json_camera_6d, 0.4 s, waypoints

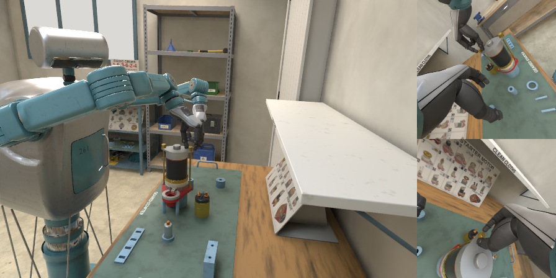R -60 24 904, -4 96 29, 84 19 -51, 9, tips 15 30 124, 15 64 125, 7 43 74. L -46 -6 1088, -5 95 30, -19 -30 93, 71, tips 16 -4 124, 24 -90 125, 7 -90 125. Base. Camera 1327, 4 -95 -30
{"right": {"position": [-0.060, 0.024, 0.904], "rotation": [0.547, -0.223, 0.807, 0.836, 0.195, -0.513], "gripper": 0.009, "thumb": [0.015, 0.030, 0.124], "index": [0.015, 0.064, 0.125], "middle": [0.007, 0.043, 0.074]}, "left": {"position": [-0.046, -0.006, 1.088], "rotation": [-0.980, 0.016, -0.198, -0.194, -0.302, 0.933], "gripper": 0.071, "thumb": [0.016, -0.004, 0.124], "index": [0.024, -0.090, 0.125], "middle": [0.007, -0.090, 0.125]}, "base": [0.000, 0.000, 0.000]}

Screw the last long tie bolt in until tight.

{"right": {"position": [-0.060, 0.024, 0.904], "rotation": [-0.244, -0.296, 0.924, 0.969, -0.029, 0.246], "gripper": 0.009, "thumb": [0.015, 0.030, 0.124], "index": [0.016, 0.064, 0.126], "middle": [0.007, 0.043, 0.074]}, "left": {"position": [-0.046, -0.006, 1.088], "rotation": [-0.980, 0.016, -0.198, -0.194, -0.303, 0.933], "gripper": 0.071, "thumb": [0.015, -0.004, 0.124], "index": [0.023, -0.089, 0.125], "middle": [0.007, -0.091, 0.125]}, "base": [0.000, 0.000, 0.000]}
